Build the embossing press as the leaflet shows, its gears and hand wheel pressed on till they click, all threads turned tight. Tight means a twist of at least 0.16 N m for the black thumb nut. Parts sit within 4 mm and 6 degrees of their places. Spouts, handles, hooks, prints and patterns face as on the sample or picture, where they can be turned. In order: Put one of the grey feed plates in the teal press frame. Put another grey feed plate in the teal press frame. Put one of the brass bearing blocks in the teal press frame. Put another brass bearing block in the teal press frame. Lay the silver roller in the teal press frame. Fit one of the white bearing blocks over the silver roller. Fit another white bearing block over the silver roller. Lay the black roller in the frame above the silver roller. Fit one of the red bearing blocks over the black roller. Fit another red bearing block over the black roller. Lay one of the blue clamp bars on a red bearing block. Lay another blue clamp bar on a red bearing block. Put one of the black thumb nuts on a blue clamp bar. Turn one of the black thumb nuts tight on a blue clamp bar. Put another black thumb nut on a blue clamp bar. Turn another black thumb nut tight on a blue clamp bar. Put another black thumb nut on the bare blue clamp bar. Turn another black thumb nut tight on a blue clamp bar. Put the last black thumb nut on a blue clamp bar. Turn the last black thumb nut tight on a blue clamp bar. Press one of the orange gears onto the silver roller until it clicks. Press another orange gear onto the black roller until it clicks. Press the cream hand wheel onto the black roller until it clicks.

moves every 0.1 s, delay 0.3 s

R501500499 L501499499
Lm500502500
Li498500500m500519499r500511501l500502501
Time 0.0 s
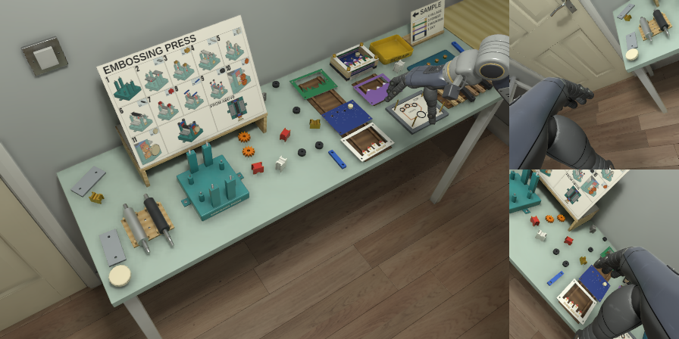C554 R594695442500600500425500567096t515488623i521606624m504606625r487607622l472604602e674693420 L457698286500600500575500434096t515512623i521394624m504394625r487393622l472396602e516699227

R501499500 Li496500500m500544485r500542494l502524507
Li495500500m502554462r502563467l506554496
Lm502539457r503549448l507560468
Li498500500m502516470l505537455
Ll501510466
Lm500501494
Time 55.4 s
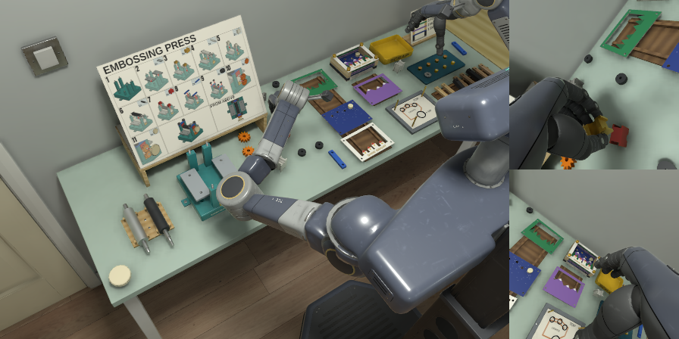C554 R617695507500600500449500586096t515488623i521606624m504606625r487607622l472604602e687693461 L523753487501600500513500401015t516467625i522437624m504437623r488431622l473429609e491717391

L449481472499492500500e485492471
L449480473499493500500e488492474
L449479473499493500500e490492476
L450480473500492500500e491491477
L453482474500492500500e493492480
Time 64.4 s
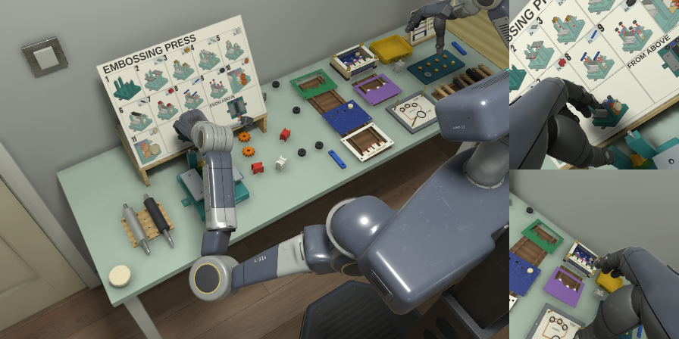C554 R617695507500600500449500586096t515488623i521606624m504606625r487607622l472604602e687693461 L461733453486596525546529416069t515495627i523408628m505414627r490453604l476448601e480723346

Ll501499495
Li500499500r501500498l501501497
Lr501500498l500500498
Lr500500498
Lr500500498
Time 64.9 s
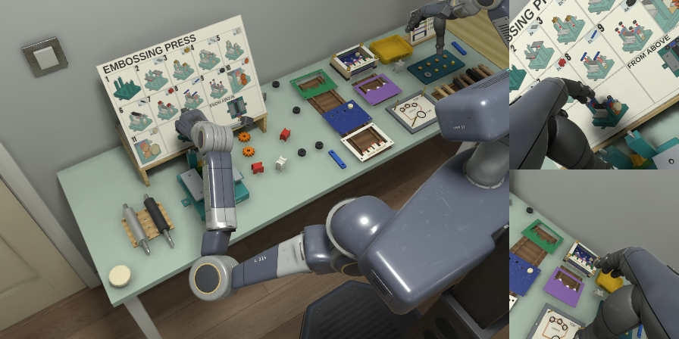C554 R617695507500600500449500586096t515488623i521606624m504606625r487607622l472604602e687693461 L461733453486596525546529416096t515512623i524394624m506394625r490461570l479461562e480723346

hold
Lr500499499
hold
L500500498500499500500t500489501i500506501m500506500
L497501495499497499500t500483501i500512501m500512500
L494504491499493498500t500484501i500514501m500512500
L488506485499486498500t500486500i500512500m500512500
L483509478499481497500t500486500i500511500m500512500
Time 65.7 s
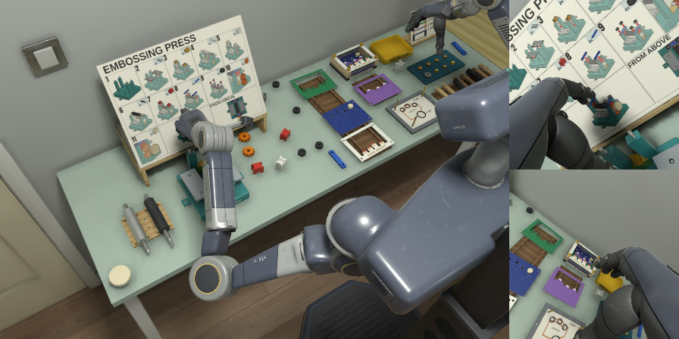C554 R617695507500600500449500586096t515488623i521606624m504606625r487607622l472604602e687693461 L461733453486596524547528416092t515506624i524398625m506398625r490460567l479461560e480723346

L477512472499476495500t500488500i500511500m500512500e503505494
L474515468499472494500t500495500i500511500m500512500e503504495
L473516466499470494500t500498500i500505500m500505500e503506497
L472516466500469493500t500498500i500505500m500505500e503506499
L472515466501469493500i500502500m500501500r500500499l500500499
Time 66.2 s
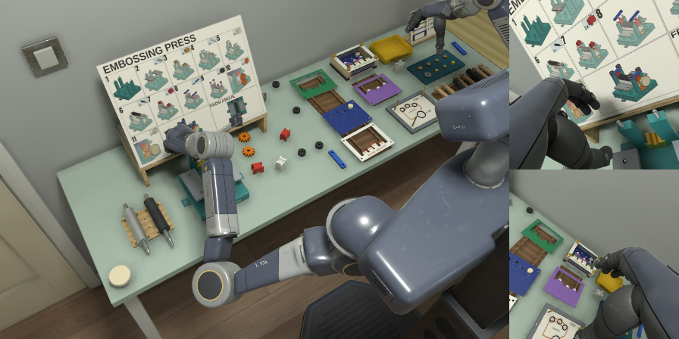C554 R617695507500600500449500586096t515488623i521606624m504606625r487607622l472604602e687693461 L451738442485597518574522437050t515483624i524419626m506418625r490460567l479461560e482725343

L472515466501470494500t500501500
L472516466502470495500t500499500i500502500m500501500
L473516466503470495500t500501500i500501500m500501500e502504501
L473516466503470495500t500497500i500502500m500502500e501502501
L473515466504471496500t500499500i500499500m500501500e501502503
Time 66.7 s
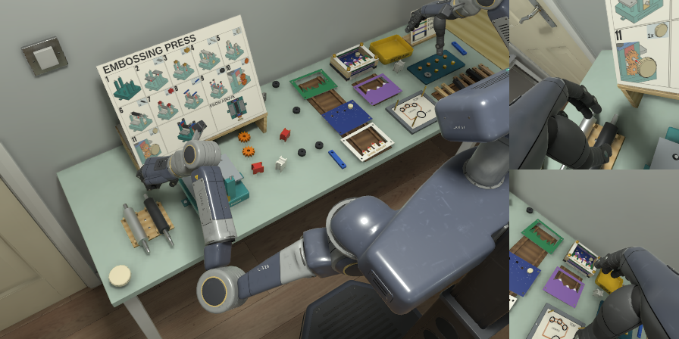C554 R617695507500600500449500586096t515488623i521606624m504606625r487607622l472604602e687693461 L436747423490599512599512490043t515482624i524425626m506423625r490460566l478461559e484729342

L478517471504475496500i500499500e502504503
L482519476503480497500e502504503
L488518483502486499500
L493515490501491500500
L497510495
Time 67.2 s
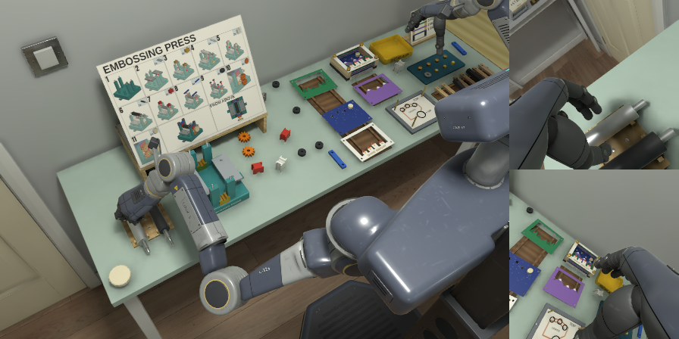C554 R617695507500600500449500586096t515488623i521606624m504606625r487607622l472604602e687693461 L422757406492599514591501541040t515481624i524425626m506425625r490460566l478461559e485732343

L500506499500499500500
L501503499
hold
hold
hold
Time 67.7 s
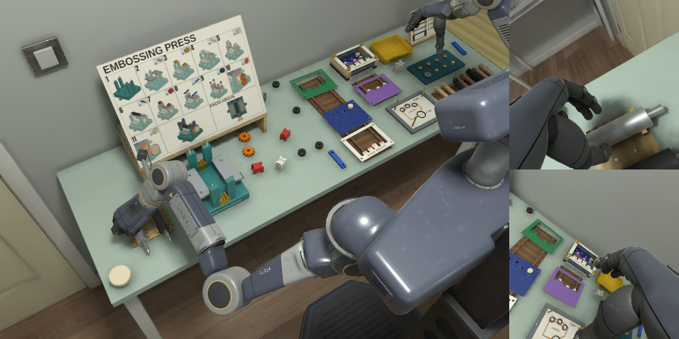C554 R617695507500600500449500586096t515488623i521606624m504606625r487607622l472604602e687693461 L419764402491599515586500552041t515481624i524425626m506425625r490460566l478461559e487734343

hold
L500499500
L500498500
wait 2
L501502499
L501505500
L501509500
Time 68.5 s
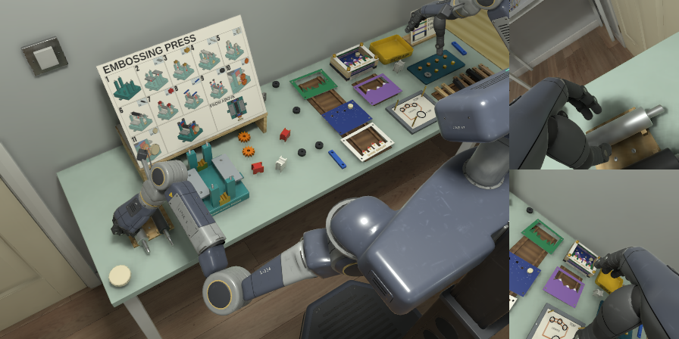C554 R617695507500600500449500586096t515488623i521606624m504606625r487607622l472604602e687693461 L419763402491599515586500552041t515481624i524425626m506425625r490460566l478461559e487734343

L501511499
L501512499501500500500
L501512499
L501509499
L500505499
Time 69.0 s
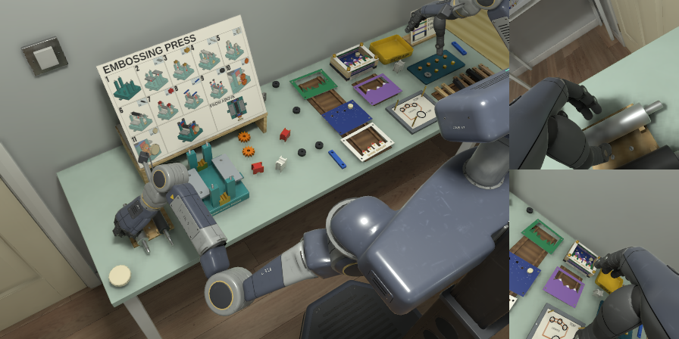C554 R617695507500600500449500586096t515488623i521606624m504606625r487607622l472604602e687693461 L419767402491599515586500552041t515481624i524425626m506425625r490460566l478461559e488736343

hold
hold
hold
Lt500495500i500506500m500505500
hold
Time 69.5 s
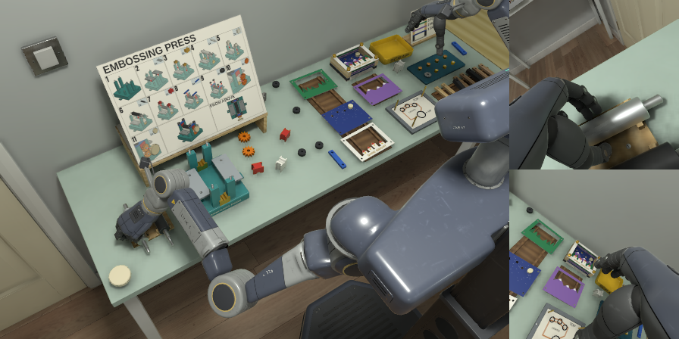C554 R617695507500600500449500586096t515488623i521606624m504606625r487607622l472604602e687693461 L419771402491598515586500552041t515481624i524425626m506425625r490460566l478461559e489738343

Li500506500m500505500
Lt500496500i500506500m500505500
Lt500496500i500503500m500505500
Lt500499500i500501500m501500500
L501500500t500491498i499506498m500504498
Lt501482495i498511497m499508497r500500497l501499498
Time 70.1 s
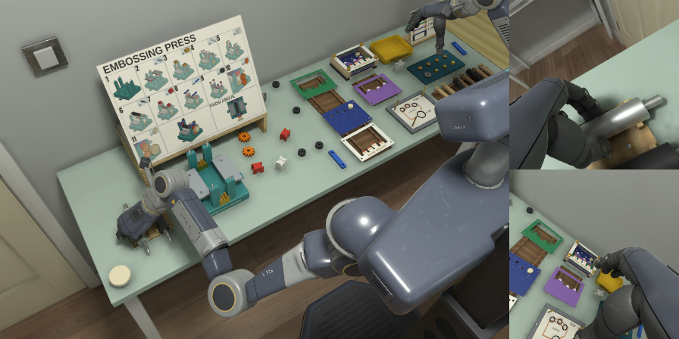C554 R617695507500600500449500586096t515488623i521606624m504606625r487607622l472604602e687693461 L419771402491598515586500552029t515476624i524432626m506432625r490460566l478461559e489738343

Lt502475492i498515496m499512496
Lr500500497l501499497
Lt503476492i498515496m500512496r500500497
Lr500500497l500500498
Lr500500497l500500498
hold
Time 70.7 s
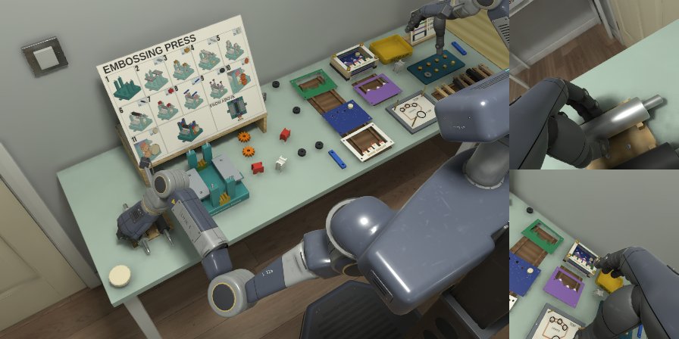C554 R617695507500600500449500586096t515488623i521606624m504606625r487607622l472604602e687693461 L419772402491598515586500552025t515473624i524433626m506433625r490460563l479460557e489737343

Lm499512495r500499497l500499498
Lt501488497i499508498m500506498r500500499l500500499
Lt500501500i500501500m500501500r500500501l500500501
Lt500501500i500499500m500499500
Lt500502500i500497500m500497500
Lt500503500i500496500m500496500
Lt500506500i500493500m500494500r500500502l500500501
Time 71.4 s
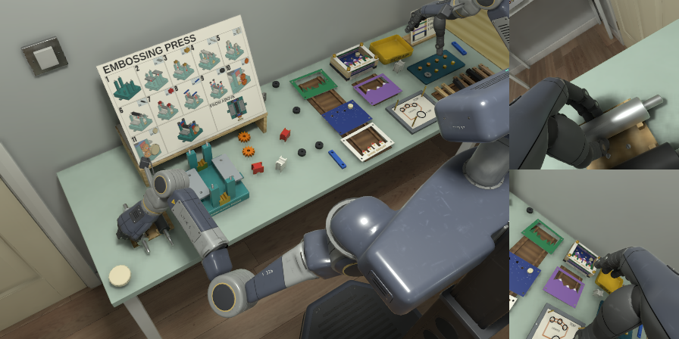C554 R617695507500600500449500586096t515488623i521606624m504606625r487607622l472604602e687693461 L419772402491598515586500552027t515474624i523432626m507432625r491460559l479460553e489738343

Li500495500l500500502
Li500498499r500500502
Lt500501500r500500502l500500502
hold
Lr500500502l500500502
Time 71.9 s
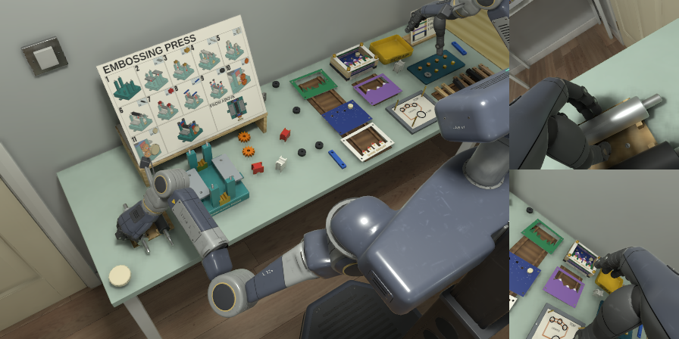C554 R617695507500600500449500586096t515488623i521606624m504606625r487607622l472604602e687693461 L419772403491598515586500552040t515480624i523425626m506426626r491460561l478460555e489738343

Lr500500502
Lr500500503l501501502
hold
L501498499
L501495499
L500486499e494492500
L500472499e490486500
L501466499
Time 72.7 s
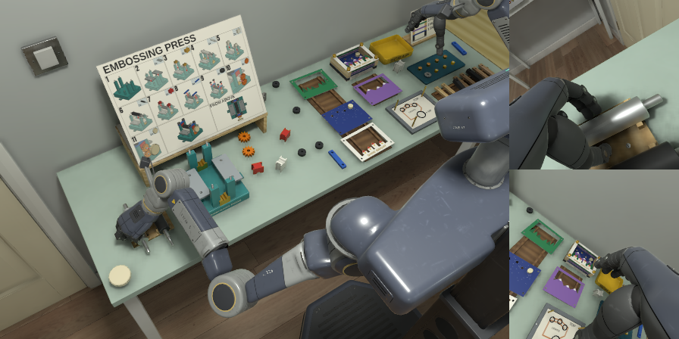C554 R617695507500600500449500586096t515488623i521606624m504606625r487607622l472604602e687693461 L419771402491598515586500552041t515481624i523425625m506425626r491460566l479461560e489738343

L501468500
L501477500
L501489499
L500497499
hold
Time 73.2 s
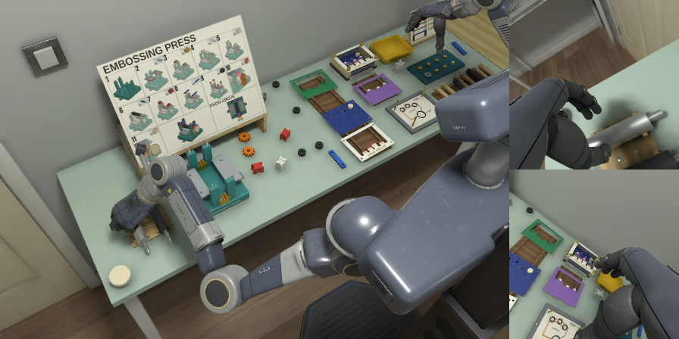C554 R617695507500600500449500586096t515488623i521606624m504606625r487607622l472604602e687693461 L419757402491598516586500552041t515481624i523425625m506425626r491460566l479461560e485732343

hold
B503503500
B511510500
B522521500
B532530500
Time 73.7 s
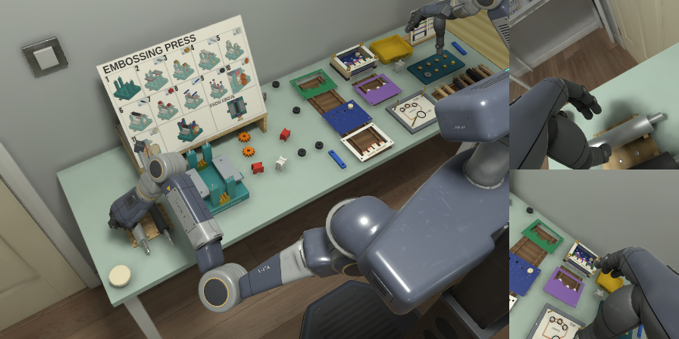C554 R617695507500600500449500586096t515488623i521606624m504606625r487607622l472604602e687693461 L419755402491598515586500552041t515481624i523425625m506425626r491460566l479461560e485731344

L495505500 B539536501
B541538501
B538536501
B532530500
B523521500
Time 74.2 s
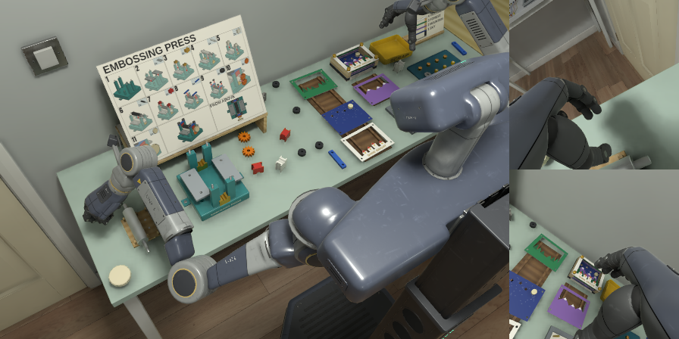C554 R596695513500600500449500586096t515488623i521606624m504606625r487607622l472604602e669693466 L398756408491598515586500552041t515481624i523425625m506425626r491460566l479461560e467731349

B511511500
hold
hold
hold
hold
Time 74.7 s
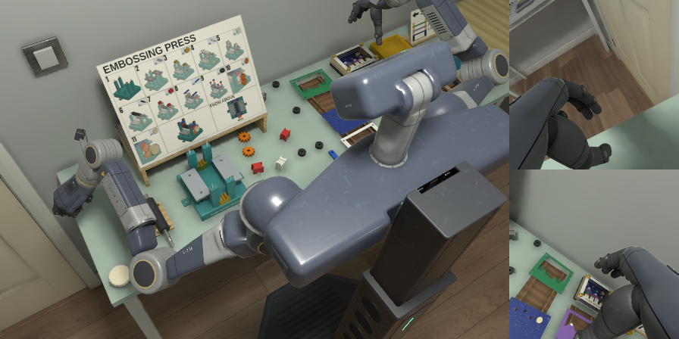C554 R578695518501600500449500586096t515488623i521606624m504606625r487607622l472604602e649693472 L381756413491598515586499552041t515481624i523425625m506425626r491460566l479461560e447731354

hold
hold
hold
hold
hold
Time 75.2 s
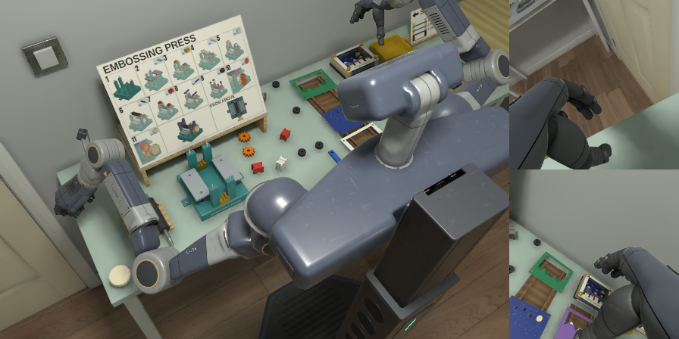C554 R579695518500600500449500586096t515488623i521606624m504606625r487607622l472604602e649693472 L382756413491598515586500552041t515481624i523425625m506425626r491460566l479461560e448731354

hold
L501500499500503500500
L503500499499507500500
L506499498499513499500
L508499497498519499500
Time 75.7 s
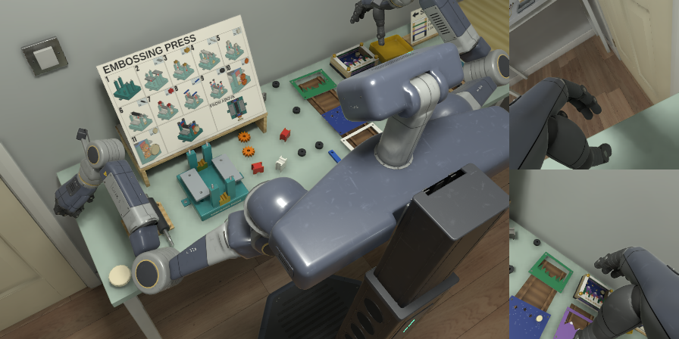C554 R580695518500600500449500586096t515488623i521606624m504606625r487607622l472604602e649693472 L382755412491598515586500551041t515481624i523425625m506425626r491460566l479461560e447731354

L510500496497525499500
L512500496497530499500e508503475
L513500496497532500500e508502474
L513500496497531500500e509502477
L513500497497531500500e508501481
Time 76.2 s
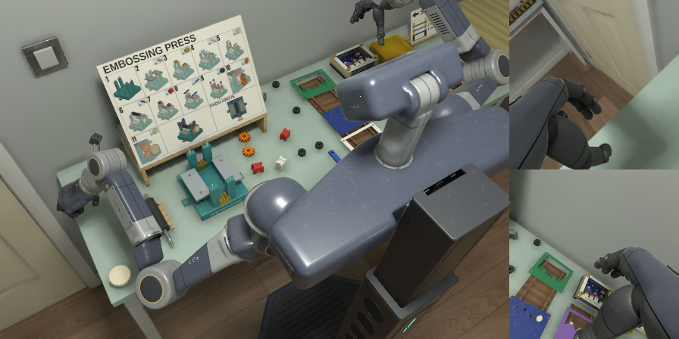C554 R580695518500600500449500586096t515488623i521606624m504606625r487607622l472604602e649693472 L386756411498599513598500519041t515481624i523425625m506425626r491460566l479461560e450733347

L513499497497532501500e507500482
L514500496497532501500e507499484
L513500496497532502500e506498486
L513500496497532502500e504497488
L514500495497532502500e502497490
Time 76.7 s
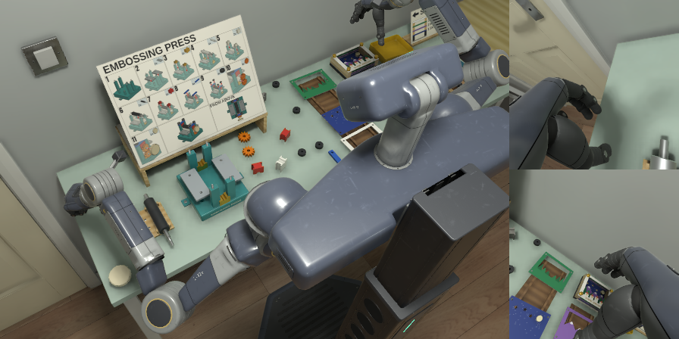C554 R580695518500600500449500586096t515488623i521606624m504606625r487607622l472604602e649693472 L393756410503600507591500459041t515481624i523425625m506425626r491460566l479461560e455734334

L514499496498532503500e502496492
L514500496498532503500
L514500496498532503500
L514500495499532503500
L514500495500532503500
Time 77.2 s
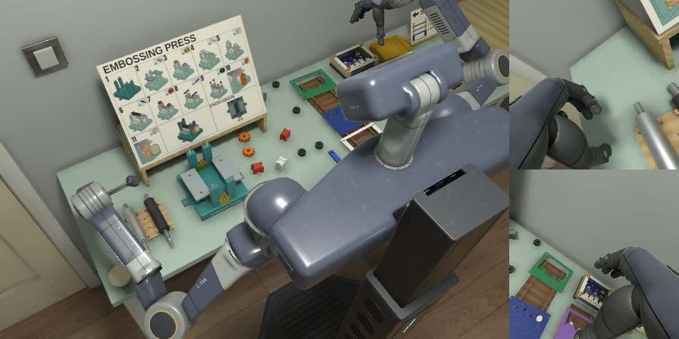C554 R580695518500600500449500586096t515488623i521606624m504606625r487607622l472604602e649693472 L400756408500600500552500414041t515481624i523425625m506425626r491460566l479461560e457732328

L514500496500532504500
L514500496500532504500e494493501
L514500495500532503500e493492502
L513500495501532503500e493493504
L513500495502532503500e493494506
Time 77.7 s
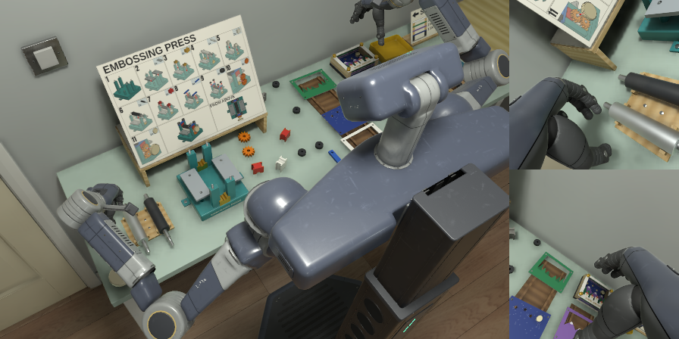C554 R580695518500600500449500586096t515488623i521606624m504606625r487607622l472604602e649693472 L408756406493600501493500400041t515481624i523425625m506425626r491460566l479461560e456731327

L514500495502532503500e492493507
L513500495502531503500
L512504496502528503500
L510507496502524502500
L508510497501517501500
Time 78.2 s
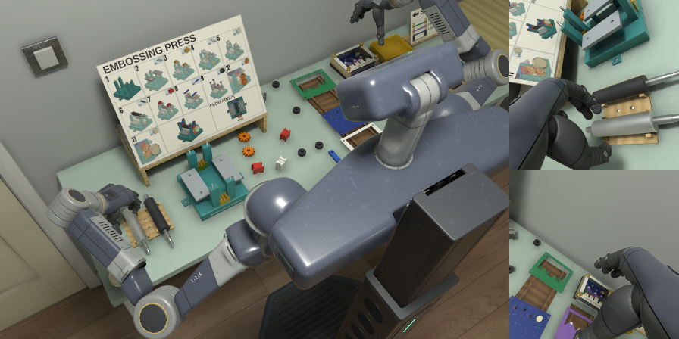C554 R580695518500600500449500586096t515488623i521606624m504606625r487607622l472604602e649693472 L415757403490599509437500422041t515481624i523425625m506425626r491460566l479461560e453727329

L505511498501511501500
L503510499
L501507499500501500500
L500504499
hold
